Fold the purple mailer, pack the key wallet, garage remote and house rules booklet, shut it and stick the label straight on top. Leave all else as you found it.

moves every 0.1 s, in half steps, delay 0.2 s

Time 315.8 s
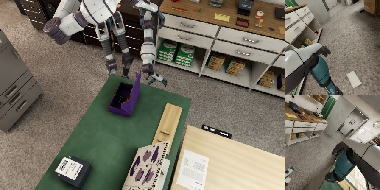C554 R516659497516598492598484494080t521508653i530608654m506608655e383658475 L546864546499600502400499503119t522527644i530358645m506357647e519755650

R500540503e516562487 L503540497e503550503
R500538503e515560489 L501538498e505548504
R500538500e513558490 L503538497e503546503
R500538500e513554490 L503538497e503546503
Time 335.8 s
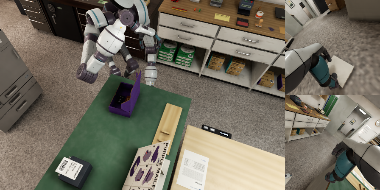C554 R516698498517598490598482494080t521508653i530608654m506608655e411727458 L552959547499600500416499554030t524478637i525410635m509446593e531829649

L502500507500526500500t500490500i501511500
L500500506500528500500t500492500i501510500
L500500506499528502500t500493500i500505500
L499498507499526502500t500492500i500504500
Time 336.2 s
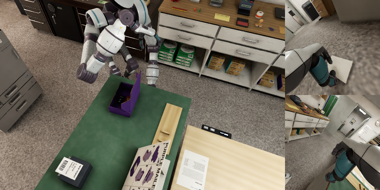C554 R516698498517598490598482494080t521508653i530608654m506608655e411727458 L552959549500600500428500569014t524469634i526423636m509446593e537827652

L501500508499526502500t500492500i500502500e537482505
L501500508499528502500i500501500
L502500507500528500500t501499498i501505498m500500499
L499500507500528500500t500501500i500501500m499500500
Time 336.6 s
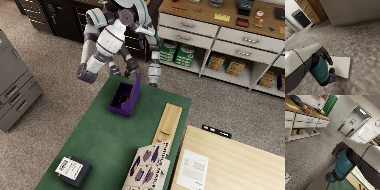C554 R516698498517598490598482494080t521508653i530608654m506608655e411727458 L552959550500600500443500582003t524459634i527428636m509446593e543824654

L500500506500528500500t500498500
L501500508500526503500t500498500i500501500
L499500507500526503500t500499500i500499500
L502500507500528500500t500498500
